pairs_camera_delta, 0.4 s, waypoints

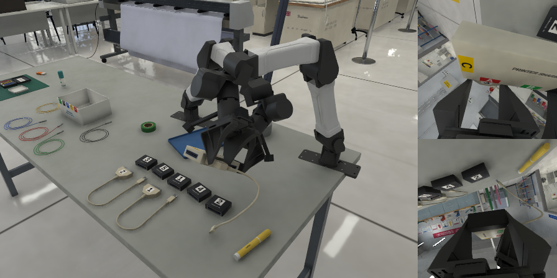R 73 75 889, -62 68 -38, 70 27 -66, 71. L 23 56 768, 4 94 -35, 69 23 68, 55. Camera 645, -2 -85 -52

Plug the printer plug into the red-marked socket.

R: position x=-2 y=-2 z=-2 rotation rx=-0.8 ry=+0.3 rz=+0.9 grip=-5 | L: position x=+1 y=-2 z=-2 rotation rx=-0.4 ry=-1.5 rz=-0.2 grip=-5
